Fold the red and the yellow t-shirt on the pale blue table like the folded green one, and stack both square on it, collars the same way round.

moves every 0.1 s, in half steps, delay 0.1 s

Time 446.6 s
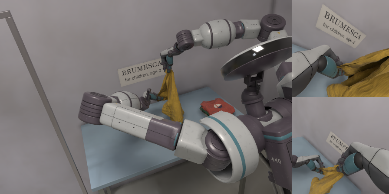C532 R512656570494599509438489578000t523551654i531566656m506560654e648607553 L493706576577547544553493415000t523451654i532435656m509438656e432625437

R512498490496470498500 L479486475494508502500
R512498490495470496500 L479484475494508502500
R512496490495470496500e524512501 L479482475494508502500
R511496491495470496500 L482482476493508504500
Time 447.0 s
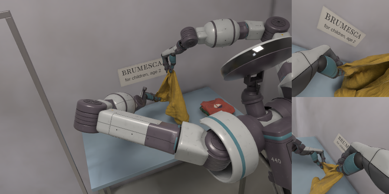C532 R514656567495600505423493563000t523551654i531566656m506561654e654611554 L489703571578550538548490413000t523451654i532435656m509438656e429628428

R510498489497470495500 L481482474493506504500
R512498490497472495500 L483478478493506504500
R512498490495472496500 L483478478493508504500
R511498491495470496500 L485476476493508504500
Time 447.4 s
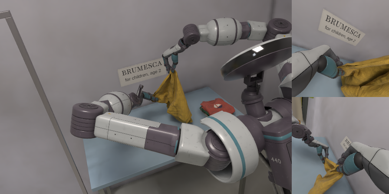C532 R516655565498600502411497546000t523551654i531566656m506561654e657614555 L486699565578554531544487411000t523451654i532435656m509438656e427627422

R511498491497470495500e507512503 L484476475494508506500e491512463
R510496489498470494500 L486474475495508508500
R511498488498470494500 L486472475495508508500e493506467
R511498488498470494500 L489470476495508508500e493510471
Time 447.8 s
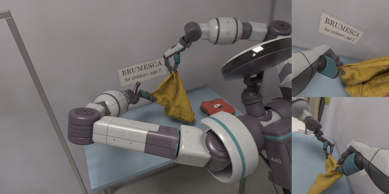C532 R519655563501600501404501526000t523551654i531566656m506561654e658617555 L483694560577559526541486410000t523451654i532435656m509438656e426627415

R512498490497472495500 L489472476494508509500e493512471
R510498489498472494500 L490472478494508509500e494508473
R510500489498470494500 L490468478495508510500e498500478
R511496488498470494500 L490466478495506510500
